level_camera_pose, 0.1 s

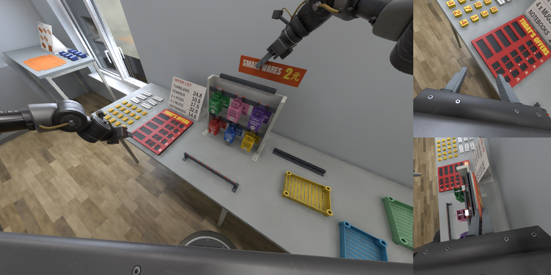R 221 234 609, -47 81 34, 56 -3 83, 3. L -421 519 458, -11 82 57, 98 0 20, 66. Base. Camera 690, 0 76 65, 100 0 0
R555558402453581534556497583003 L395630365489582557598500520066 B500500500

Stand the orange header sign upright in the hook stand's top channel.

R541554404456584531556499583000
